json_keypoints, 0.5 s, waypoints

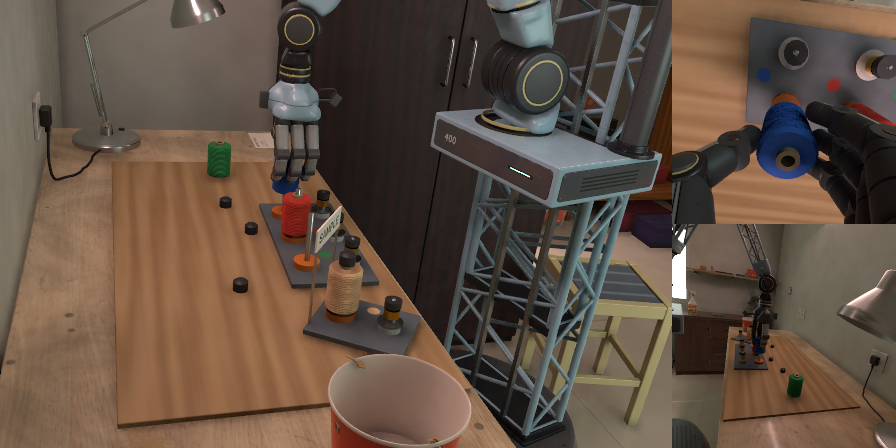R 498 -170 131, 0 -1 -100, 20 98 -1, 48, tips 0 -34 175, 30 29 177, 0 37 178, -30 30 177. Camera 1171 1010 623, -52 -75 -41, -85 52 11
{"arm": {"points": [498.2, -169.2, 250.9, 491.6, -203.3, 131.1, 505.4, -136.6, 130.7], "thumb": [0.0, -34.3, 175.2], "index": [30.3, 29.4, 177.3], "middle": [0.0, 37.1, 178.3], "ring": [-30.3, 30.0, 177.0]}}

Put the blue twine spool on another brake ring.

{"arm": {"points": [498.1, -169.3, 211.7, 493.3, -196.2, 91.8, 504.2, -143.7, 91.6], "thumb": [0.0, -28.5, 174.4], "index": [30.3, 28.4, 177.3], "middle": [0.0, 28.9, 177.2], "ring": [-30.3, 29.9, 177.0]}}
